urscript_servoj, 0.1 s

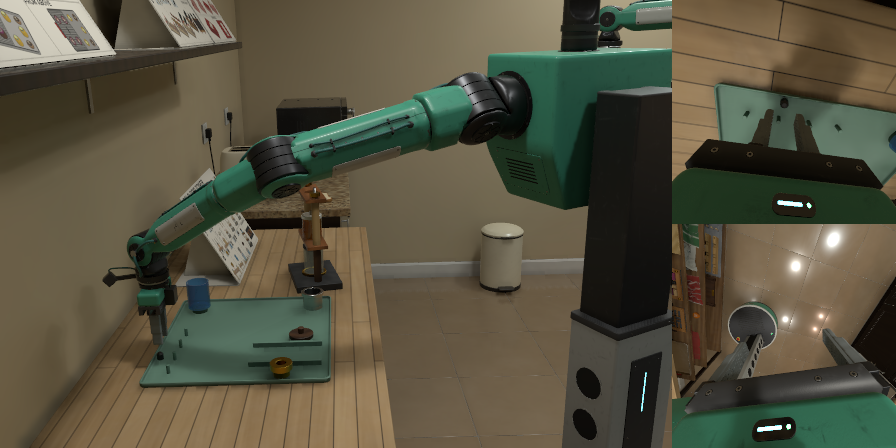R joints 16 115 -4 125 118 -87 29, 374 -443 1349, 0 0 -100, 0 -100 0, 110. L joints 43 75 -79 44 110 -58 25, 398 843 914, 1 -1 -100, 90 -44 1, 31. Torso joints 836. Camera -974 1066 1555, 86 -42 -29, -44 -90 -3
servoj([0.2877, 2.0151, -0.0631, 2.1757, 2.0605, -1.5235, 0.5146]) # right
rq_move(0) # right
servoj([0.7502, 1.3174, -1.3743, 0.7687, 1.9146, -1.0152, 0.4423]) # left
rq_move(183) # left
set_torso([0.836])

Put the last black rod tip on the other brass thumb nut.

servoj([0.2898, 2.0152, -0.0650, 2.1765, 2.0601, -1.5239, 0.5146]) # right
servoj([0.7253, 1.2851, -1.3682, 0.7181, 1.9313, -0.9993, 0.4134]) # left
